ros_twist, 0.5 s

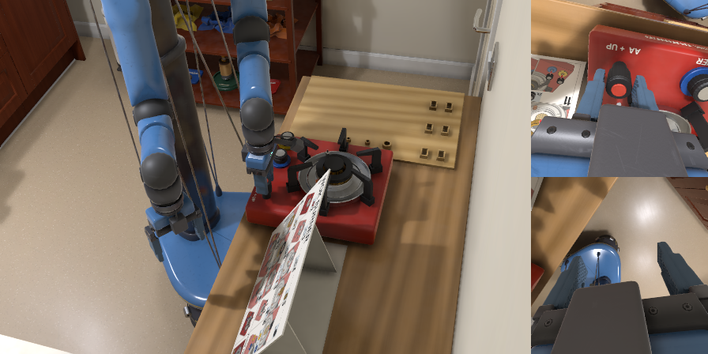R 402 -487 146, 4 -3 -100, -34 -94 2, 94. L 434 -210 117, 0 0 -100, -33 94 0, 38. Base. Camera 1166 -1031 1259, -46 52 -71, 80 60 -8

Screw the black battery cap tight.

right_twist: {linear: {x: 0.000, y: 0.000, z: 0.000}, angular: {x: 0.00, y: 0.00, z: 0.00}}
right_gripper: {position: 0.094}
left_twist: {linear: {x: 0.001, y: -0.001, z: 0.001}, angular: {x: 0.00, y: 0.00, z: 1.79}}
left_gripper: {position: 0.038}
cmd_vel: {linear: {x: 0.000, y: 0.000}, angular: {z: 0.000}}
